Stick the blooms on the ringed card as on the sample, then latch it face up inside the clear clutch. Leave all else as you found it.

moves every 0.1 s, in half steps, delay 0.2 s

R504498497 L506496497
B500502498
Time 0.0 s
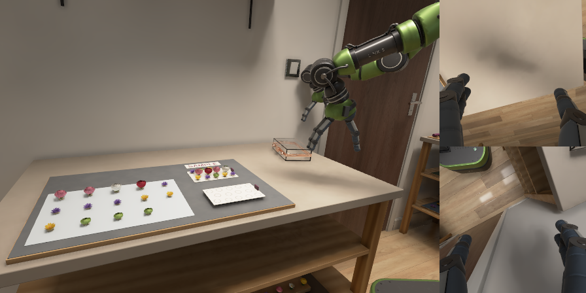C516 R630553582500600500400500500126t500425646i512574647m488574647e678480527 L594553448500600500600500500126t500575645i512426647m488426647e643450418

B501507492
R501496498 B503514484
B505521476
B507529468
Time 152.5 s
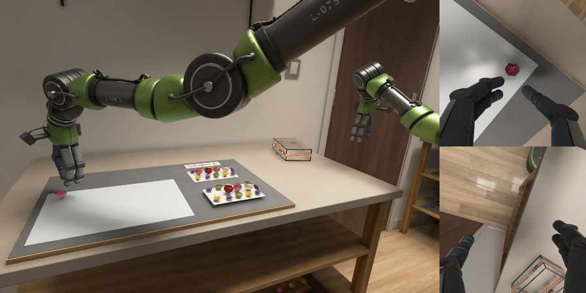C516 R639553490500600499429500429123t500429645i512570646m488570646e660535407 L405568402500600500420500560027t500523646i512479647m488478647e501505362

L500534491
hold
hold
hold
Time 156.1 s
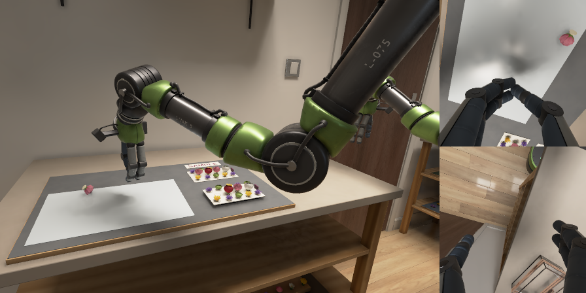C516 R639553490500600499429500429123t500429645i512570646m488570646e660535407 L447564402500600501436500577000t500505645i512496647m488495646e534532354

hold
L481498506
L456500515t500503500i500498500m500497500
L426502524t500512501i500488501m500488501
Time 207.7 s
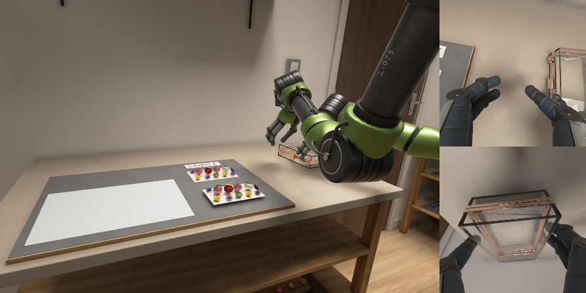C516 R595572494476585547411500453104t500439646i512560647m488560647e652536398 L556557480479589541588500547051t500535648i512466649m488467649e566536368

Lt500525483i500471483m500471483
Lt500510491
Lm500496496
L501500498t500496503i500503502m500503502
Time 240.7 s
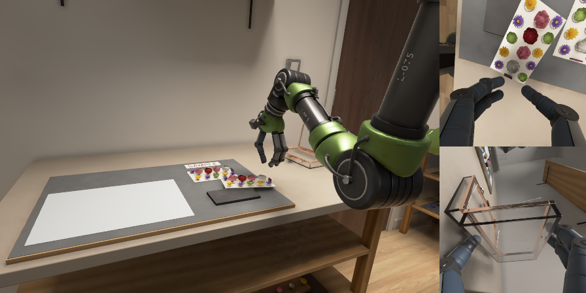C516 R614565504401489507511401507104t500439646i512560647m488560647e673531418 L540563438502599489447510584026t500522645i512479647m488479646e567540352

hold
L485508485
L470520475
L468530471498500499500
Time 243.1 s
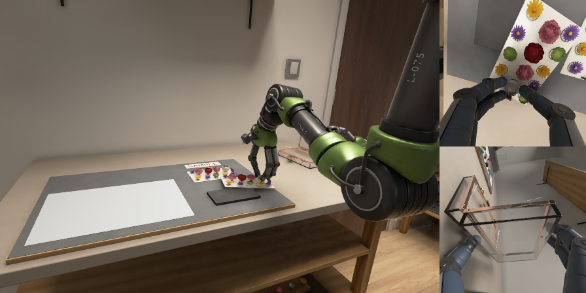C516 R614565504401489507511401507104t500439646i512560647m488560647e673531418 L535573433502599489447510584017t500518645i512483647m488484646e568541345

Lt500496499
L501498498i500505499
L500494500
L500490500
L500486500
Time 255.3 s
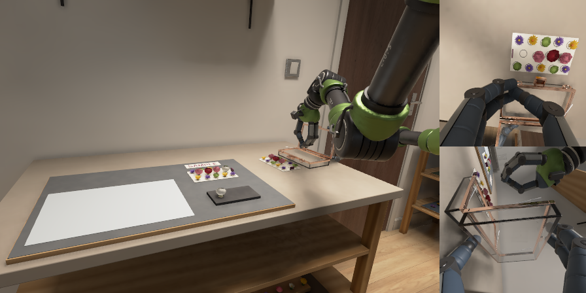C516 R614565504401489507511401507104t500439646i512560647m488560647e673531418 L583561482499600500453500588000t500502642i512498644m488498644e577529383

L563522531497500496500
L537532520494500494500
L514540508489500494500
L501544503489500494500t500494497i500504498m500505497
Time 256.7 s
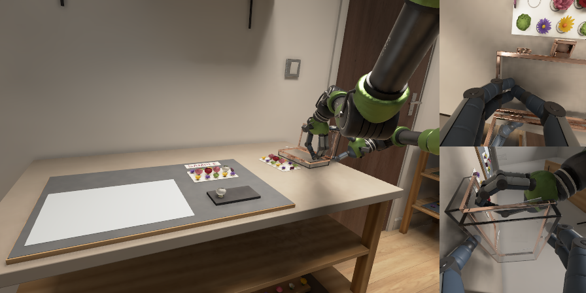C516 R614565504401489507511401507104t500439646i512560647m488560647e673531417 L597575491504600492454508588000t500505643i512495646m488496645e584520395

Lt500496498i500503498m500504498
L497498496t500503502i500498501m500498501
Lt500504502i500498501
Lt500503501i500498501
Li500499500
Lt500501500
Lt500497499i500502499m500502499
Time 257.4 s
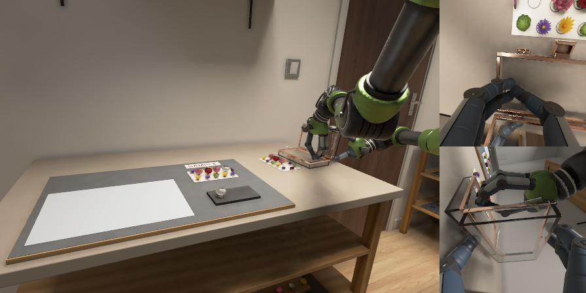C516 R614565504401489507511401507104t500439646i512560647m488560647e673531417 L597575491504600492453508588000t500506644i512495646m488496645e584520395

L499494497t500494497i500505498m500505498
L499474497t500498499i500502499m500501499
L496454495t500506501i500495501m500494501
L475448482503500499500t500511502i500490501m500489501
L453458466506500501500t500511502i500490501
L426478447507498504500m500493501
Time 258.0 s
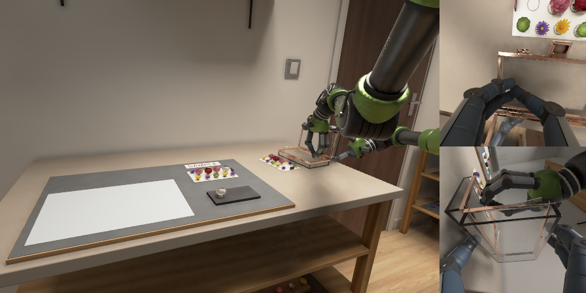C516 R614565504401489507511401507104t500439646i512560647m488560647e673531417 L597571491504600493453508588000t500506643i512495645m488496645e584520395

L410492439509498505500
L402502434509498505500
L403506435507498504500
L415510443505498503500
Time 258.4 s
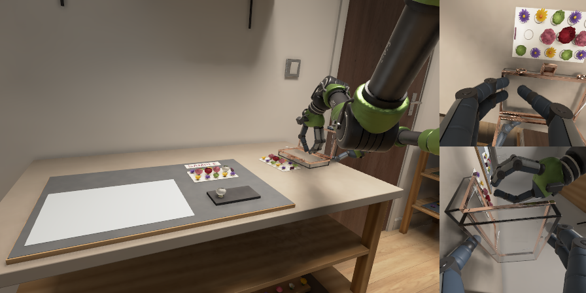C516 R614565504401489507511401507104t500439646i512560647m488560647e673531417 L586566484502600497453504588013t500516645i512486646m488486646e579527386

L431514456
L458512473
L480506487
hold
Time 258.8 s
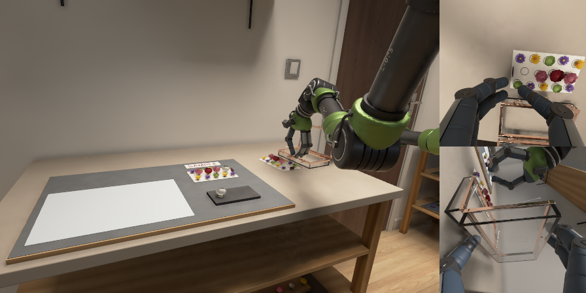C516 R614565504401489507511401507104t500439646i512560647m488560647e673531418 L572568475501600500452500588014t500516645i512485646m488486647e574533375

hold
hold
L503520499
L506540501499500502500
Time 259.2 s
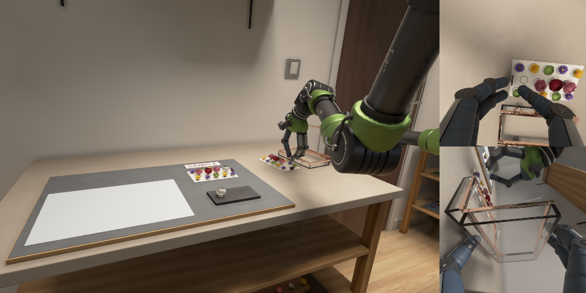C516 R614565504401489507511401507104t500439646i512560647m488560647e673531418 L569569473501600500452500588014t500516645i512485646m488486647e573534374

L506552501
L504546500
L501536498
L501526498
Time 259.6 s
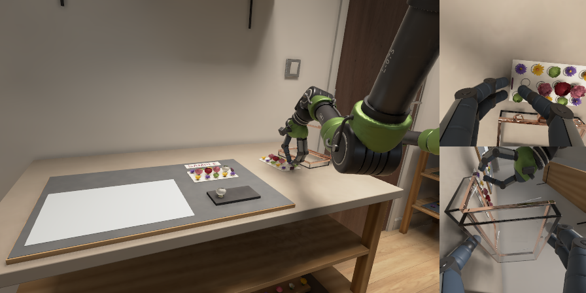C516 R614565504401489507511401507104t500439646i512560647m488560647e673531418 L570575474500600500452500588014t500516645i512485646m488486647e573534373

L499516497
hold
hold
hold
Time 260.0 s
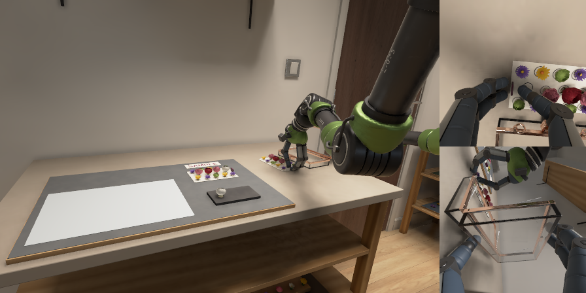C516 R614565504401489507511401507104t500439646i512560647m488560647e673531418 L570580474500600500452500588014t500516645i512485646m488486647e573534373

Lt500496500i500504500m500505500
hold
Li500504500m500505500
Lt500496500i500505500m500505500
Lt500496501i500505500m500501500
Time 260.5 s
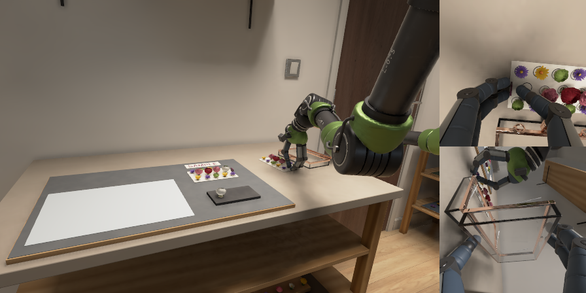C516 R614565504401489507511401507104t500439646i512560647m488560647e673531418 L570580474500600500452500588007t500513645i512488646m488489647e573534373

Li500505500
Lt500495500i500499500m500500499
Lt500499499i500502499m500503499
Lt500494497i500507497m500507497
Lt500489494i500512495m500512495
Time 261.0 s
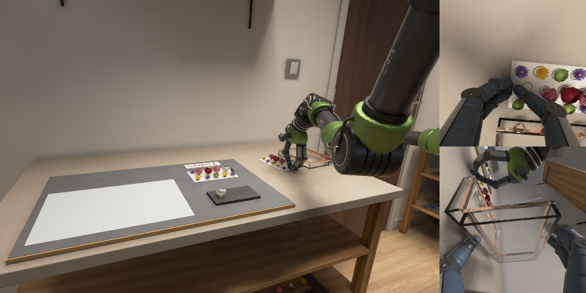C516 R614565504401489507511401507104t500439646i512560647m488560647e673531418 L570579474500600500452500588002t500509646i512490647m488489647e573534373

Lt500486493i500514494m500514494
Li500512495m500512495
L499496497
L499494497
L499480497
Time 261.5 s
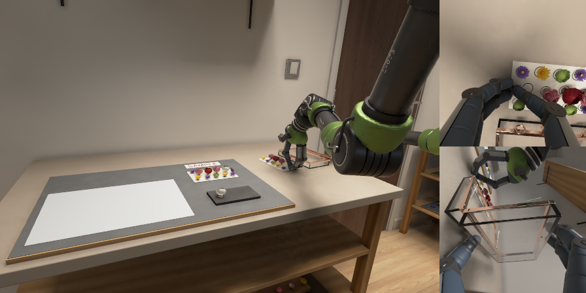C516 R614565504401489507511401507104t500439646i512560647m488560647e673531418 L570580474500600500452500588000t500507644i512493646m488492646e573534373

L501456498504502502500
L504434500506502501500
L510424503508502502500
L530432516505502503500
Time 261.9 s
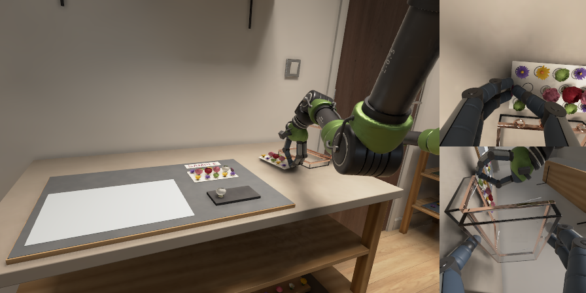C516 R614565504401489507511401507104t500439646i512560647m488560647e673531418 L570576474499600501452499588000t500507644i512493646m488492646e573534373

L561452535504502502500
L589474550
L603490557
L603498557
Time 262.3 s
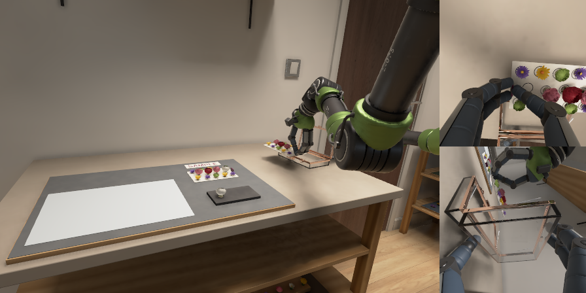C516 R614565504401489507511401507104t500439646i512560647m488560647e673531418 L576566478498600504453496588000t500507644i512493646m488492646e575533376

L593504554498500499500
L570518542491500495500
L542536527482500488500
L516546513480500487500
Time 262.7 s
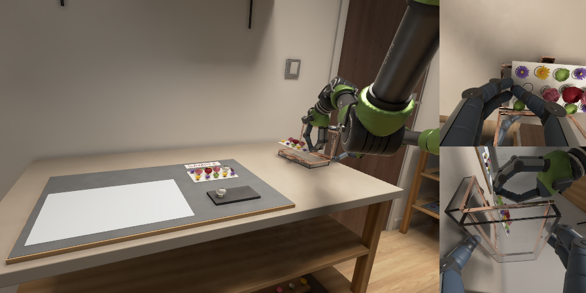C516 R614565504401489507511401507104t500439646i512560647m488560647e673531418 L593566487498600503453497588000t500507644i512493646m488492646e582527386

L501546507
L495534504
hold
hold
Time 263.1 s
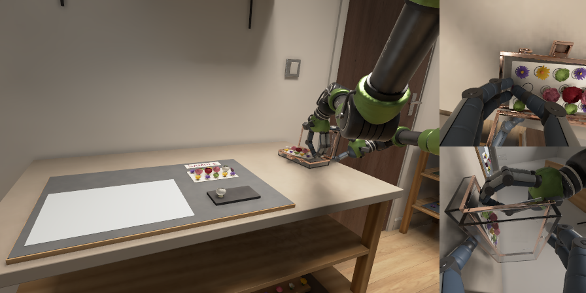C516 R614565504401489507511401507104t500439646i512560647m488560647e673531417 L597573490504600493454508588000t500507644i512493646m488492646e584521394

hold
L499498497
hold
Lt500490495i500509496m500508497
L498500499t500497499i500503499m500503499
L496502503t500501500i500499500m500499500
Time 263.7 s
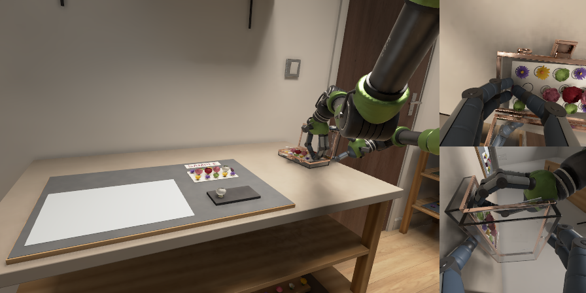C516 R614565504401489507511401507104t500439646i512560647m488560647e673531417 L597575491504600493454508588000t500507644i512493646m488492646e584521394

Lt500502500i500498500m500498500
L497496501t500503500i500497500m500497500
L499480497i500497500m500497500
L499462497504500502500t500502500
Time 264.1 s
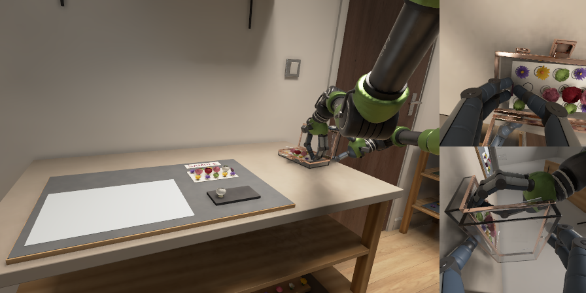C516 R614565504401489507511401507104t500439646i512560647m488560647e673531417 L597575491504600493454508588002t500509645i512491647m488491646e584520395

L499446497509500505500t500502500i500497500m500498500
L500442496514500508500t500503501
L498456495512500507500m500499500
Lm500499500
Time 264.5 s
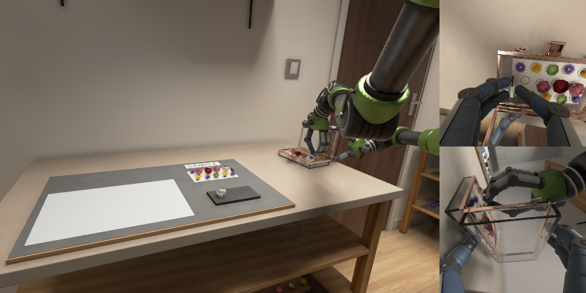C516 R614565504401489507511401507104t500439646i512560647m488560647e673531417 L597569491503600496453505588007t500512645i512488647m488488646e584521394

Lt500501500
hold
hold
L481486497t500508500i500492500m500492500
L459474496
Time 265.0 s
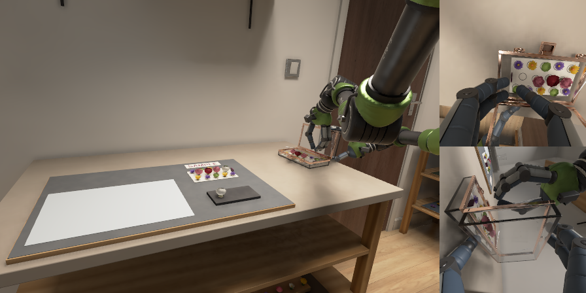C516 R614565504401489507511401507104t500439646i512560647m488560647e673531418 L596565491500600500453500588010t500514645i512487647m488487646e584522392

L426474494
L399486494
L384496492
L378498491
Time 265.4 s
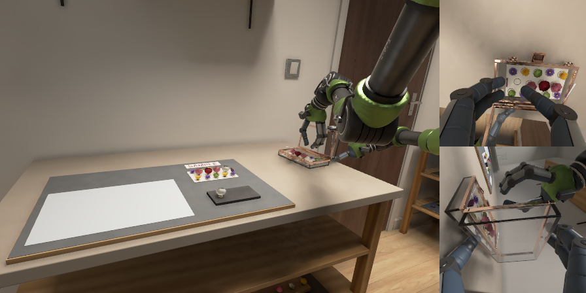C516 R614565504401489507511401507104t500439646i512560647m488560647e673531418 L589562491500600500453500588025t500521645i512480647m488480646e582523392

L382498491
L393498493500498500500
L425500492502490492500
L461500493506482485500
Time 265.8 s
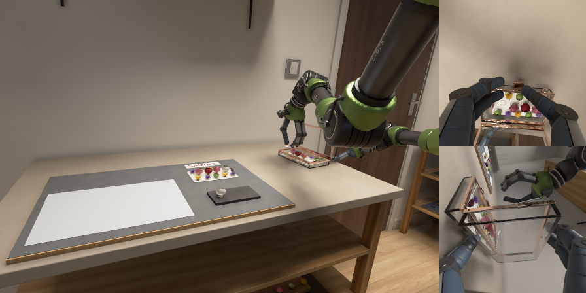C516 R614565504401489507511401507104t500439646i512560647m488560647e673531418 L569562490501600500453500588026t500522645i512479647m488479646e574525390

L488502493507474479500
L497500496508470477500
L499498497510466473500
L497494496511464472500
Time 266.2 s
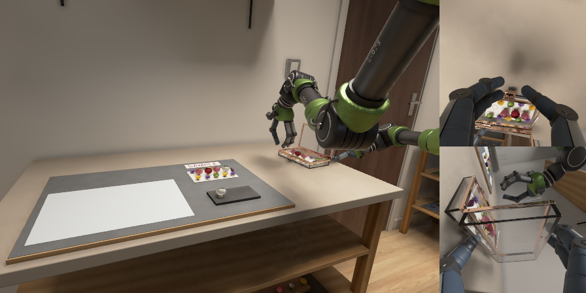C516 R614565504401489507511401507104t500439646i512560647m488560647e673531417 L562562490509600503444503583026t500522645i512479647m488479646e569526389

L495490497511460467500
L494484499512456465500
L490478502512450461500
L487474502514444457500
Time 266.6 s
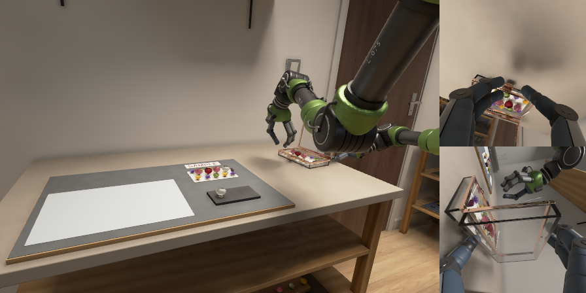C516 R614565504401489507511401507104t500439646i512560647m488560647e673531418 L562561490525596512429509569026t500522645i512479647m488479646e567527387

L480470503514438453500
L475466505516432449500
L465462506516426445500
L456460506516420440500
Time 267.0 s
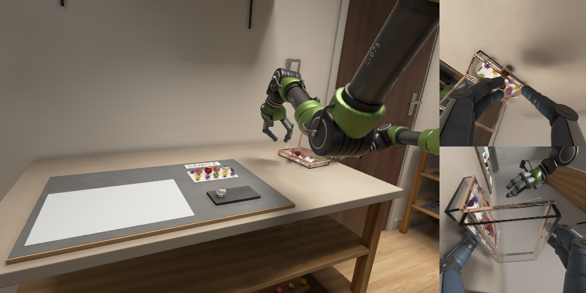C516 R614565504401489507511401507104t500439646i512560647m488560647e673531418 L560557491541586530414525544026t500522645i512479647m488479646e565528384

L442460503518414437500
L429458501517408434500
L412460494516402432500
L400464487515396429500
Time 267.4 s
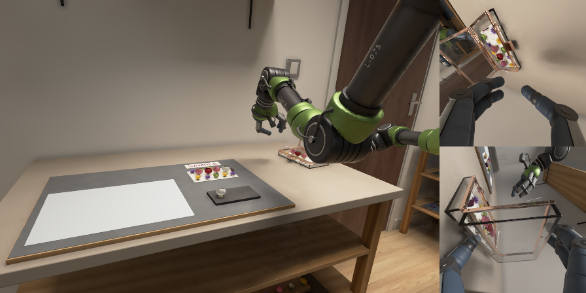C516 R614565504401489507511401507104t500439646i512560647m488560647e673531418 L553550493546566559416553507026t500522645i512479647m488479646e561531380

L386472475516392427500
L378478462515390424500
L369486444515386422500
L366490428513384421500
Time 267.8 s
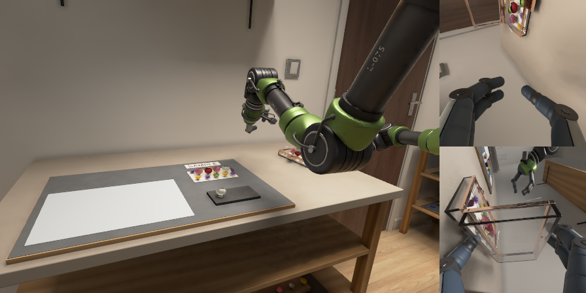C516 R614565504401489507511401507104t500439646i512560647m488560647e673531418 L535544492524544587452583471026t500522645i512479647m488479646e558533373

L370498412510384422500
Rt500511501i500489501 L378502398508386421500
L390510384507386422500
L401518375506388421500
